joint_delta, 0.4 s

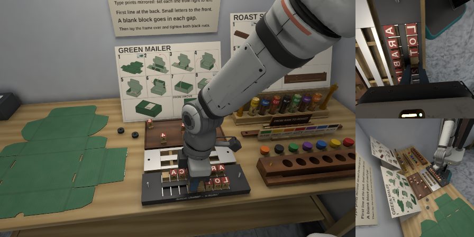R joints -3 16 131 10 34 -62, 432 44 47, -3 10 -99, -83 55 8, 18. Torso joints 419. Base. Camera 226 261 521, 60 -49 -63, -64 -77 -1

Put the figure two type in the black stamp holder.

R461503511393468629482 B500500500
